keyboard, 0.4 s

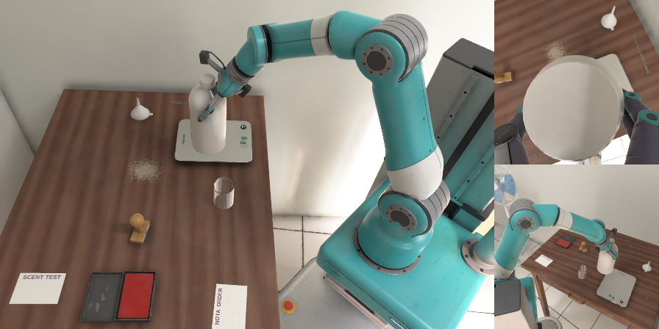R -51 641 736, -50 85 16, 30 0 95, 79, tips 0 -48 122, 10 46 123, -10 46 123. Camera 873, 5 76 65, 100 -6 0

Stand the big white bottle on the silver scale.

> a3 f23 w70 e12 x15
